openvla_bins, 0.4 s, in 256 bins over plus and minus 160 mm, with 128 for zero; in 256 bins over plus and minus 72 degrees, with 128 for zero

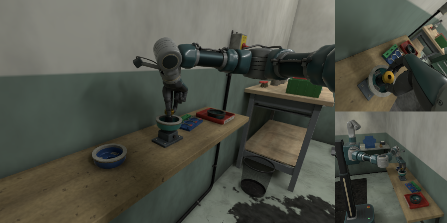R 10 -4 640, -4 95 30, 32 -28 91, 26, tips 12 24 124, 24 67 125, 6 65 124, -10 43 56, -22 42 51. Base. Camera 1165, 5 -95 -31

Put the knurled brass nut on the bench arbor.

128 127 126 126 184 146 32 125 121 130 128 131 129 128 129 128 128 128 128 128 128 128 128 128 128
